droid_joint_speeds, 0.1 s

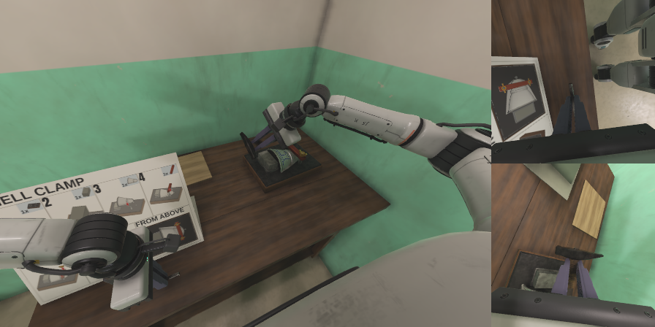R joints 68 62 -65 104 -103 60 -66, 578 -246 187, 51 33 -79, 79 17 58, 16. L joints 106 31 -128 129 -98 58 6, 313 133 56, 0 1 -100, -100 0 0, 7. Torso joints 385. Base. Head -22 44. Camera 147 -31 558, 67 -27 -70, -38 -93 0

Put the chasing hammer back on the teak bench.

[0.09, 0.15, 0.01, 0.33, -0.18, 0.44, 1.17, 1.00, -0.45, 0.08, 0.12, -0.09, -0.38, 0.15, 0.07, 1.00, -0.001, 0.000, 0.000, 0.00, 0.00, 0.00]
